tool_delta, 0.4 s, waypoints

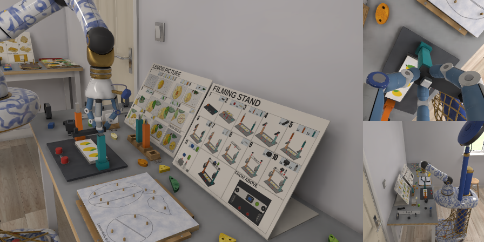R -229 328 856, -3 100 -2, -83 -4 -56, 19, tips 0 -14 145, 17 9 146, -17 9 146. Base. Camera 476, 1 33 94, 100 -4 0

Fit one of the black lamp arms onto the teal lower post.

R499500510501501500486t500512494i474491485m526490485 B500500500
